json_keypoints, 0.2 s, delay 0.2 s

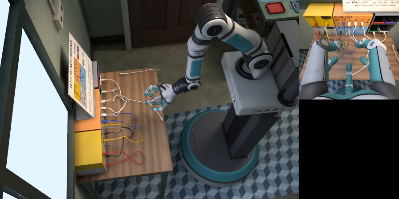R 543 18 1010, 82 2 -57, -45 -60 -66, 66, tips 0 -41 147, 39 -13 146, 24 33 147, -24 33 146, -39 -13 147. Base. Camera 626 781 2360, -5 -49 -87, -99 11 0
{"arm": {"points": [445.2, 16.2, 1079.2, 562.8, 43.7, 1038.7, 524.1, -7.3, 981.9], "thumb": [0.0, -40.7, 146.5], "index": [38.6, -12.7, 146.5], "middle": [23.9, 32.9, 146.5], "ring": [-24.1, 33.2, 146.4], "little": [-38.5, -12.7, 146.5]}, "base": [0.0, 0.0, 0.000]}

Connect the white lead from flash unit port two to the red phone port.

{"arm": {"points": [444.8, 15.9, 1079.3, 572.9, 57.2, 1054.1, 513.2, -21.3, 966.7], "thumb": [0.0, -69.1, 150.7], "index": [87.1, -27.8, 145.6], "middle": [43.0, 59.1, 150.7], "ring": [-43.2, 58.4, 150.6], "little": [-84.0, -27.8, 146.7]}, "base": [0.1, 0.0, 0.000]}
